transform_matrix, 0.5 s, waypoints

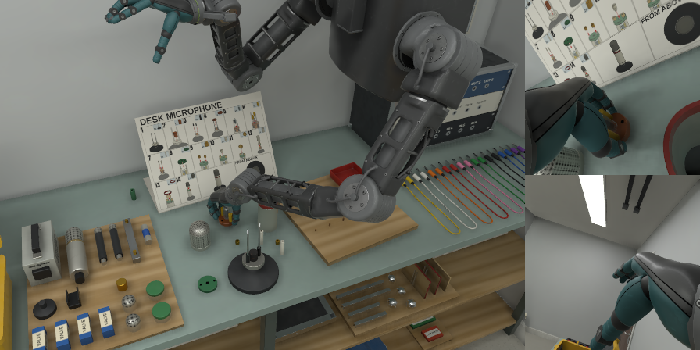R 583 -62 629, 76 30 -57, 61 -7 79, 96, tips 15 -12 123, 21 106 124, 4 106 125, -13 107 122. L 389 -97 27, 0 0 -100, -34 94 0, 46, tips 15 -16 124, 21 -76 125, 4 -76 126, -12 -70 122. Base. Camera 734 885 1009, -33 -71 -62, -91 41 2
right matrix: -0.201 0.614 0.764 0.583 0.950 -0.069 0.305 -0.062 0.239 0.787 -0.569 0.629; gripper: 0.096; thumb: 0.015 -0.012 0.123; index: 0.021 0.106 0.124; middle: 0.004 0.106 0.125; ring: -0.013 0.107 0.122
left matrix: -0.940 -0.341 -0.003 0.389 -0.341 0.940 -0.004 -0.097 0.005 -0.003 -1.000 0.027; gripper: 0.046; thumb: 0.015 -0.016 0.124; index: 0.021 -0.076 0.125; middle: 0.004 -0.076 0.126; ring: -0.012 -0.070 0.122
base: 0.000 0.000 0.000

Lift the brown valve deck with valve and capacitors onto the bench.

left matrix: -0.940 -0.341 -0.004 0.388 -0.341 0.940 -0.004 -0.097 0.005 -0.003 -1.000 0.016; gripper: 0.031; thumb: 0.015 -0.031 0.122; index: 0.021 -0.067 0.124; middle: 0.004 -0.070 0.124
